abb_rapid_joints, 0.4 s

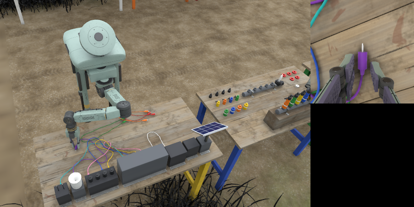R joints -11 106 88 121 -94 -87 -88, 533 -323 845, 19 -1 -98, -37 -93 -6, 26. Torso joints 598. Base. Camera 1718 -379 2399, -62 35 -71, 42 90 7
MoveAbsJ [-10.7,106.0,87.8,120.6,-94.1,-86.9,-88.2], vmax, fine, tool0;
g_MoveTo 25.8;
Set_torso [597.9];
Set_base [0.0,0.0,0.0];

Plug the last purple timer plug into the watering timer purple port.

MoveAbsJ [-10.5,105.8,88.5,120.6,-93.8,-86.5,-88.2], vmax, fine, tool0;
g_MoveTo 15.9;
Set_base [0.2,-0.1,0.0];
